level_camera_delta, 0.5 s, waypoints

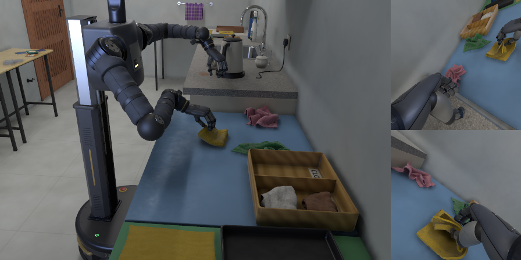R 69 604 1290, 38 92 -2, 92 -38 -11, 5, tips 17 42 122, 21 62 125, 4 61 125, -12 57 121, -28 59 109. L 114 457 1634, -1 100 0, -78 -1 62, 36, tips 14 -21 124, 21 -72 125, 4 -72 125, -13 -73 122, -28 -75 109. Base. Camera 670, 1 43 90, 100 -2 0

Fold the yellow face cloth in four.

R504480497499500498495t501512495i499488496m500494498r500499500l500499500 L500500500500500500501t500500500i500500500m500500500r500500500l500500500 B500500500
